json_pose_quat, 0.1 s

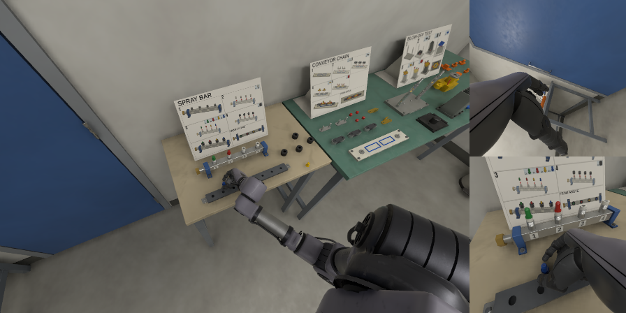R 467 -332 875, 46 38 -80, 46 -88 -14, 14, tips 15 26 124, 22 67 126, 5 44 74, -11 40 66, -27 37 59. L 503 376 929, 42 55 -72, -89 9 -45, 96, tips 15 12 123, 26 -105 124, 5 -106 125, -16 -106 122, -40 -102 103. Base. Head -53 56. Camera 203 -57 1655, 34 -44 -83, -80 -60 0
{"right": {"position": [0.467, -0.332, 0.875], "rotation": [0.141, -0.926, -0.206, -0.282], "gripper": 0.014, "thumb": [0.015, 0.026, 0.124], "index": [0.022, 0.067, 0.126], "middle": [0.005, 0.044, 0.074], "ring": [-0.011, 0.040, 0.066], "little": [-0.027, 0.037, 0.059]}, "left": {"position": [0.503, 0.376, 0.929], "rotation": [0.369, -0.674, 0.639, 0.039], "gripper": 0.096, "thumb": [0.015, 0.012, 0.123], "index": [0.026, -0.105, 0.124], "middle": [0.005, -0.106, 0.125], "ring": [-0.016, -0.106, 0.122], "little": [-0.040, -0.102, 0.103]}, "base": [0.000, 0.000, 0.000], "head": [-0.923, 0.979]}

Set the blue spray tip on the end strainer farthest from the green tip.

{"right": {"position": [0.467, -0.332, 0.876], "gripper": 0.008, "thumb": [0.015, 0.032, 0.124], "index": [0.021, 0.061, 0.126], "little": [-0.027, 0.038, 0.059]}}
